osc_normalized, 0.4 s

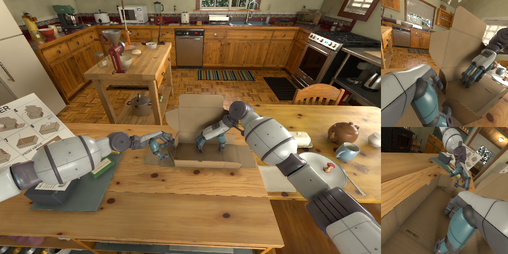R 718 -7 23, 1 1 -100, -16 99 1, 80, tips 22 7 153, 30 108 155, 6 108 155. L 665 188 33, -8 -72 -69, -99 15 -4, 33, tips 23 -21 139, 23 -96 140, 8 -54 93. Base. Head 9 41. Camera 160 12 648, 75 11 -66, 15 -99 0

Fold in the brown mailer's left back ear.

[0.002, 0.000, -0.005, 0.000, 0.000, 0.000, -0.10, 0.000, 0.006, 0.003, 0.000, 0.000, 0.000, 0.000, 0.000, 0.000, 0.001, -0.005, -0.004, 0.003, 0.003, 0.004, 0.44, 0.000, 0.000, 0.000, 0.000, 0.000, 0.000, 0.000, 0.000, 0.000, 0.000, 0.000, 0.000, 0.000, 0.000]
